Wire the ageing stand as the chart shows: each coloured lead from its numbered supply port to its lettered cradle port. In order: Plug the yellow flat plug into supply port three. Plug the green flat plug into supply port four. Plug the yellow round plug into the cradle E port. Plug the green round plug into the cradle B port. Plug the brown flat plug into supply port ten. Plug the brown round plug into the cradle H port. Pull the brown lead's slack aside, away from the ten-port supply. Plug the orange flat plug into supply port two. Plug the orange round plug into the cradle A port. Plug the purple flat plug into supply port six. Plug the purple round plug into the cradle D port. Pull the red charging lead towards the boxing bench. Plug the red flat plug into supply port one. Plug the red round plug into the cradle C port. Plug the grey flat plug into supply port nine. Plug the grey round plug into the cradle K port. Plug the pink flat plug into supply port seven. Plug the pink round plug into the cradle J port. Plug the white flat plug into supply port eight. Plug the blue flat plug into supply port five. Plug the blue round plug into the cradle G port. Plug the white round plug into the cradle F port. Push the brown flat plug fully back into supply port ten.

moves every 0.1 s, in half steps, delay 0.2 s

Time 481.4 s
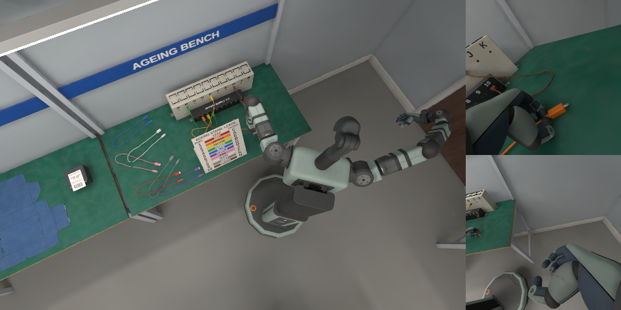C573 R735843409429559462502556583010t514523591i514555591m506537562r492534556e723783352 L556930440524597504515500401000t514469590i516456591m506464555r492466549e531818425

hold
hold
L498478500
L494454501502496500500r500499500
L487430507500488500500
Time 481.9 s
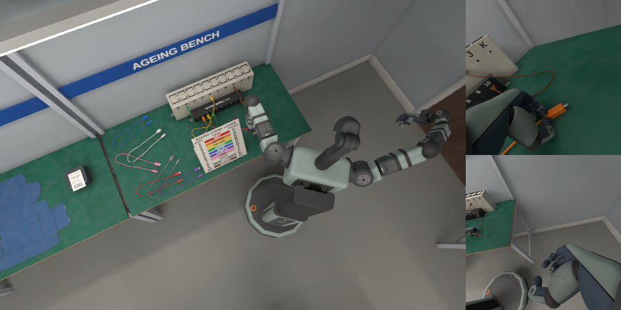C573 R735843409429559462502556583010t514523591i514555591m506537562r492534556e723783352 L556928441524597504515500401000t514469590i516456591m506463553r492465547e530816425

L479414515500480500500
L467406526500468500500
L459404536500456500500
L451408545498448500500
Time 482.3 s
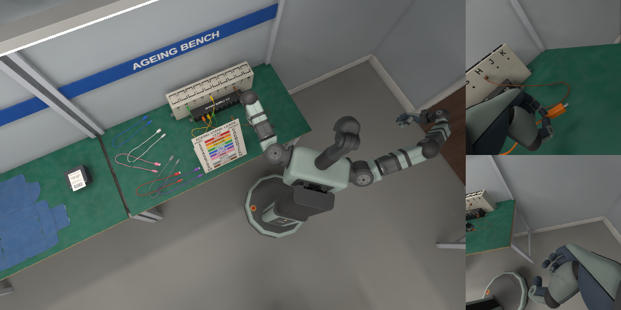C573 R735843409429559462502556583010t514523591i514555591m506537562r492534556e723783352 L552913443524597507527500404000t514469590i516456591m506463553r492464547e526804422

L442416551499442502500
L439424556500436502500
L440432557500436502500
L443442555500440502500
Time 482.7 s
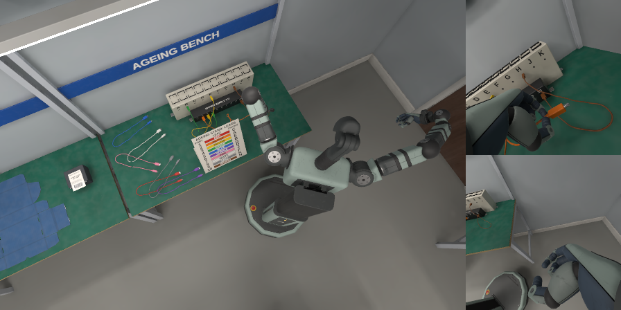C573 R735843409429559462502556583010t514523591i514555591m506537562r492534556e723783352 L542894454520597516563500422000t514469590i516456591m506463553r492464547e527784416

L446450550500446502500
L456464539500460502500
L470476528500474500500
L483488514500486500500
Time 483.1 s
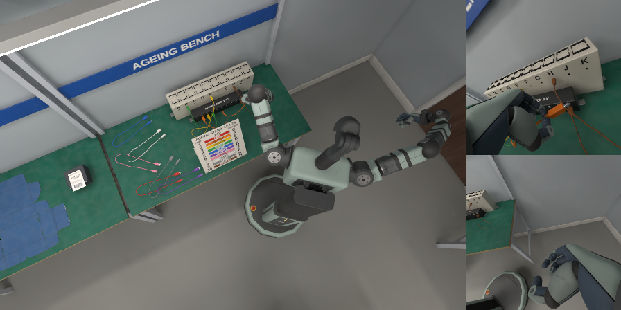C573 R735843409429559462502556583010t514523591i514555591m506537562r492534556e723783352 L529881466511597523590500455000t514469590i516456591m506463553r492464547e533777414

hold
hold
hold
hold
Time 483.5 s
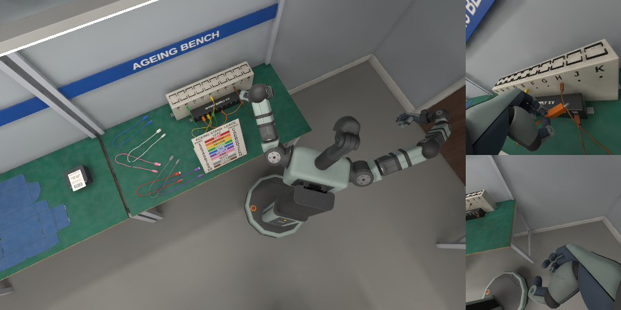C573 R735843409429559462502556583010t514523591i514555591m506537562r492534556e723783352 L526879469509597524593500464000t514469590i516456591m506463553r492464547e534776415

hold
B501502506
B504506518
B507511533
B510516547
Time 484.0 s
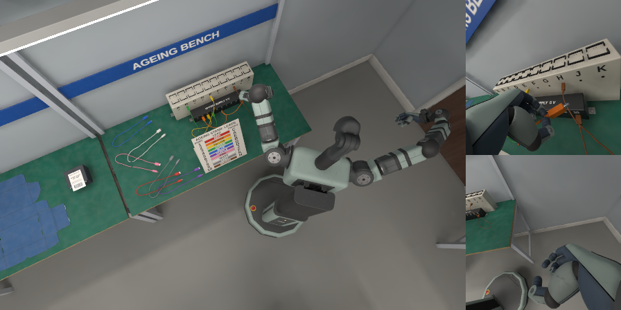C573 R734844411430559461501555583010t514523591i514555591m506537562r492534556e723783353 L524879468508597524594501465000t514469590i516456591m506463553r492464547e533776415

B512521557
B513523564
B514524569
B514525570
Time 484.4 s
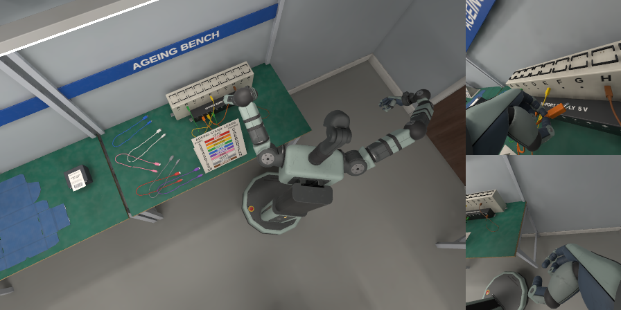C573 R712844437436559451488556582010t514523591i514555591m506537562r492534556e712783374 L497880461505597525598500479000t514469590i516456591m506463553r492464547e516777410

B513524567
B512521561
B510518552
B508514540
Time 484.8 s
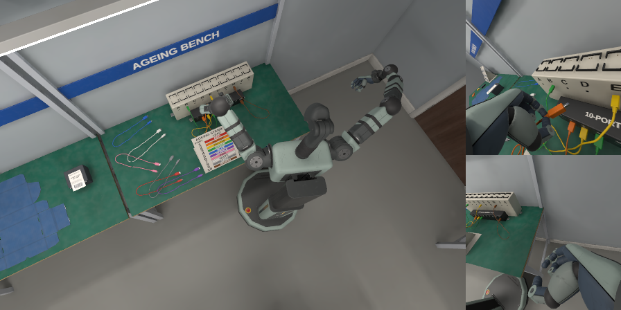C573 R673843467450559437469556577010t514523591i514555591m506537562r492534556e685783410 L458880440499597525600500503000t514469590i516456591m506463553r492464547e486776394

B505509526
B502503511
L507494498
hold
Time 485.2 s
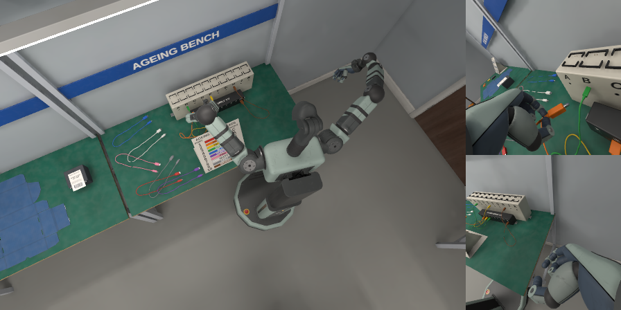C573 R656843476456560433463556574010t514523591i514555591m506537562r492534556e674783420 L444880431497597525599500511000t514469590i516456591m506463553r492464547e477776386

hold
hold
hold
hold
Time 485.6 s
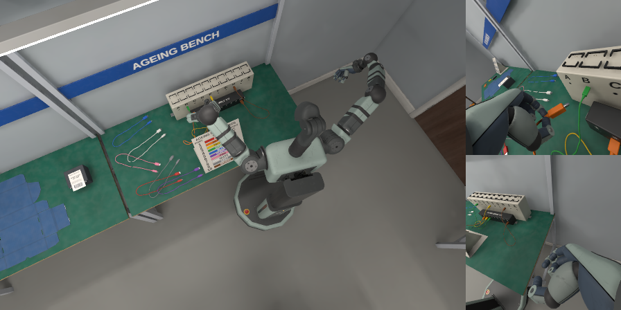C573 R658844476455559433463555574010t514523591i514555591m506537562r492534556e674783420 L446879431497597525599500511000t514469590i516456591m506463553r492464547e478776387

hold
hold
hold
hold
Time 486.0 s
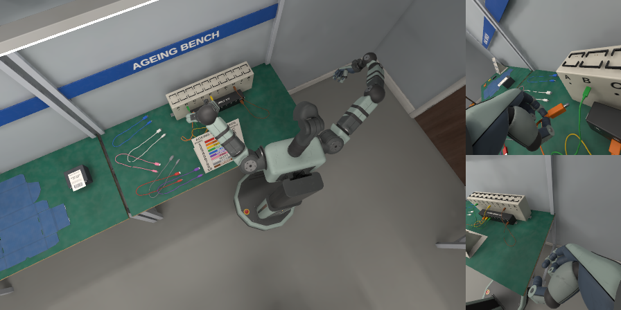C573 R658843476455559433463556574010t514523591i514555591m506537562r492534556e674783420 L445879431497597525599500511000t514469590i516456591m506463553r492464547e478776387

hold
hold
hold
hold
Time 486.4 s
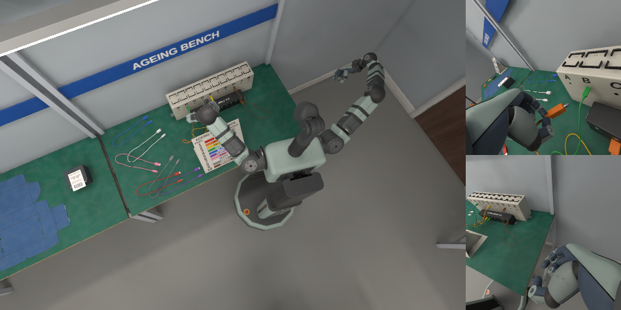C573 R658843476455559433463556574010t514523591i514555591m506537562r492534556e674783420 L445879431497597525599500511000t514469590i516456591m506463553r492464547e478776387

hold
hold
hold
hold
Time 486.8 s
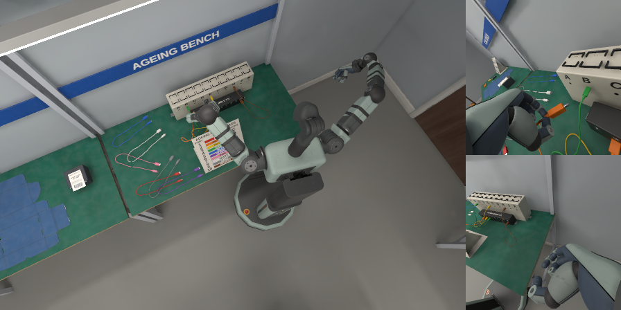C573 R658843476455559433463556574010t514523591i514555591m506537562r492534556e674783420 L445879431497597525599500511000t514469590i516456591m506463553r492464547e478776387

hold
L490512491498488499500
L479526486498474499500
L466542489496462499500
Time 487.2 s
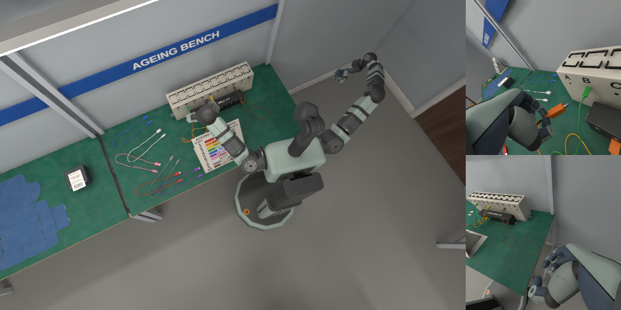C573 R658843476455559433463556574010t514523591i514555591m506537562r492534556e674783420 L445880431497597525599500512000t514469590i516456591m506463553r492464547e478776387

L454554492494456498500
L452558502496460499500
L455556513498470499500
L468542521499482498500
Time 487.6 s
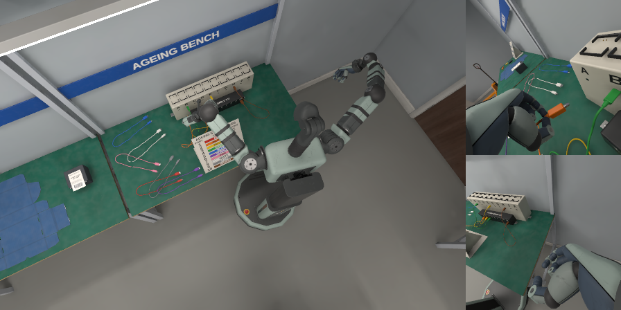C573 R658843476455559433463556574010t514523591i514555591m506537562r492534556e674783420 L435891429490598519590501544000t514469590i516456591m506463553r492464547e478790397

L480526522501492498500
L491510512500498500500
hold
hold
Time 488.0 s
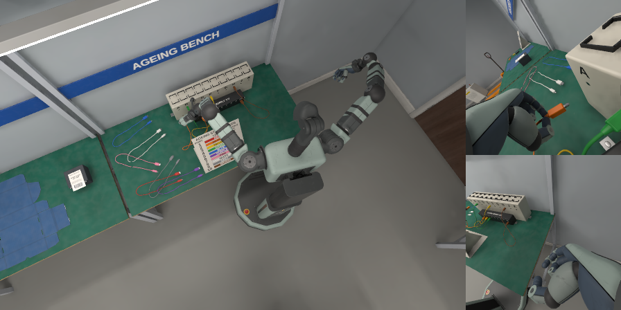C573 R658843476455559433463556574010t514523591i514555591m506537562r492534556e674783420 L430898434489598518586500551000t514469590i516456591m506463553r492464547e479800401

hold
L499500498
hold
hold
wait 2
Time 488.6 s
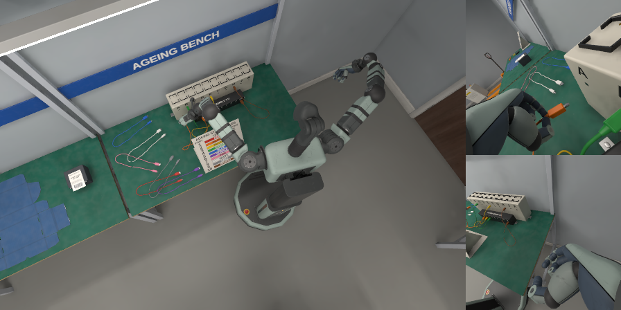C573 R658843476455559433463556574010t514523591i514555591m506537562r492534556e674783420 L430898434489598517586500551000t514469590i516456591m506463553r492464547e480800401

hold
L493498504500498500500
L488498513501496502500
L485500517501496502500
L486500515499496502500
L486500515499496502500
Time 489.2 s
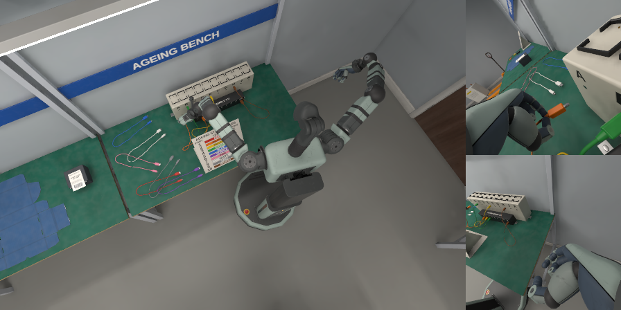C573 R658843476455559433463556574010t514523591i514555591m506537562r492534556e674783420 L429898435488598518585501552000t514469590i516456591m506463553r492464547e480802402

L488498515499496502500
L490498516
L492500516
L493500513502500501500
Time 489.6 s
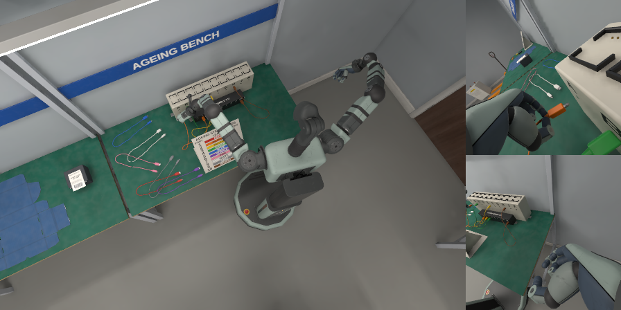C573 R658843476455559433463556574010t514523591i514555591m506537562r492534556e674783420 L425898440486598517583502555000t514469590i516456591m506463553r492464547e483808405

L494500507
L497498505
L498500506
L500500508
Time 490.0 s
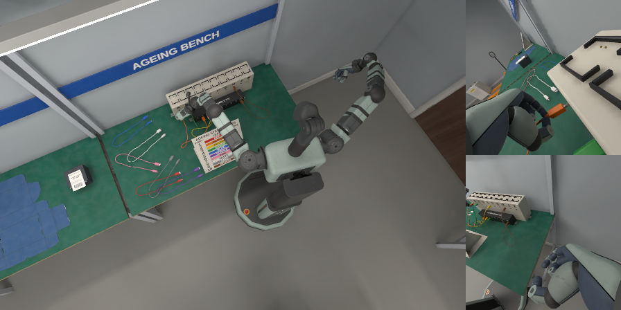C573 R658843476455559433463556574010t514523591i514555591m506537562r492534556e674783420 L424898443486598517583502555000t514469590i516456591m506463553r492464547e484810406

L501500513
L498498516
L495498519
L493498521
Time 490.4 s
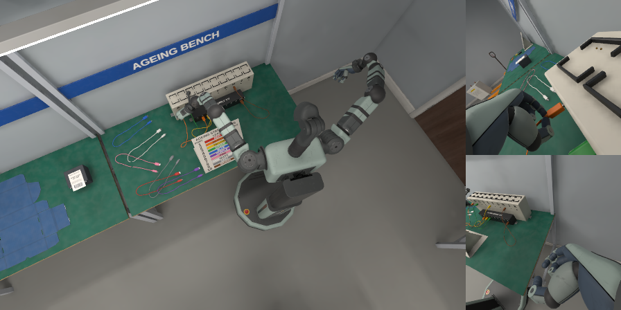C573 R658843475455560433463555574010t514523591i514555591m506537562r492534556e674783420 L424898444486598517583502556000t513468590i516456591m506463553r492464547e485812407

L492496523
L493498519
L496498515
L498498506
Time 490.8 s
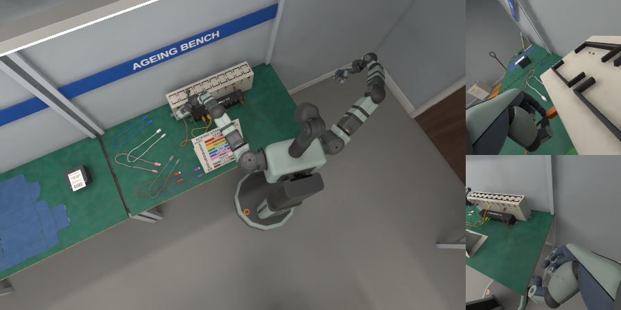C573 R658843475455560433463555574010t514523591i514555591m506537562r492534556e674783420 L423898446486598516583503556000t512468590i516455591m506463553r492464547e487817408

L501498498
L503500490
L504500486
hold
